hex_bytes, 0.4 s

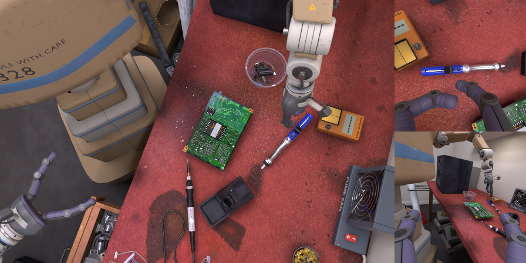R -291 754 36, 73 7 68, 68 -12 -72, 126, tips 0 -74 146, 0 74 147. L 249 843 191, 14 93 -33, -71 -14 -69, 0, tips 0 0 146, 0 -11 108. Camera 927, 0 98 19, 100 0 0

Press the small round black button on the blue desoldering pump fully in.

7FD8047FD8008008000008008008008008008008C882A966800800800FFF800800800800800800
